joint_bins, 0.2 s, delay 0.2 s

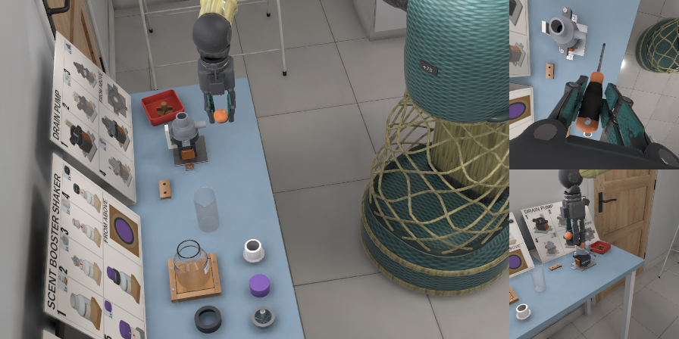R joints 141 24 37 89 -42 -74 -15, 789 -173 223, -1 -2 -100, -77 64 0, 32. Torso joints 487. Camera 1584 916 1433, -43 -53 -73, -73 68 -6

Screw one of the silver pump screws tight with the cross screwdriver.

143 158 127 138 122 144 130 0 127
